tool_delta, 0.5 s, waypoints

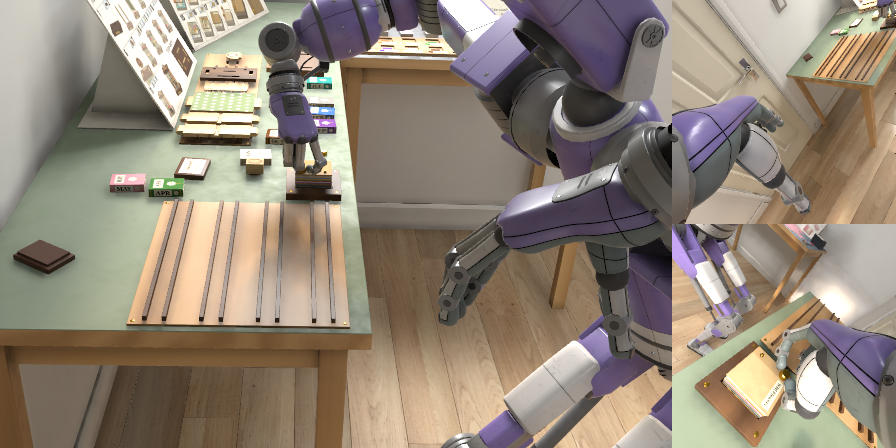R -33 641 1311, 0 100 0, 29 0 -96, 0, tips 8 35 106, 28 56 108, 7 44 70, -10 42 62. L 164 353 496, 0 100 1, 90 0 -44, 96, tips 15 12 123, 21 -106 124, 4 -106 125, -13 -107 122. Base. Camera 676, 2 49 87, 100 -4 0

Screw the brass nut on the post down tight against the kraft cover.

R500500500t507507498i495492496m500500499r500500499 B500500500
